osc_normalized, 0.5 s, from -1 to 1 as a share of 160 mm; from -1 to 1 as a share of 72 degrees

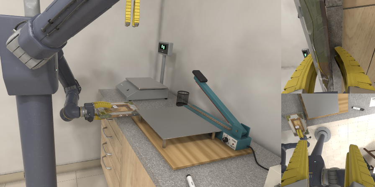R 381 -234 496, 0 0 -100, -25 -97 0, 110. L 390 134 8, 100 2 0, 0 0 -100, 38. Camera 145 -1006 479, 34 89 -29, 94 -33 7

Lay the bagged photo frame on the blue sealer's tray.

[0.000, 0.000, 0.000, 0.000, 0.000, 0.000, -1.00, 0.000, 0.000, 0.000, 0.000, 0.000, 0.000, 0.98]
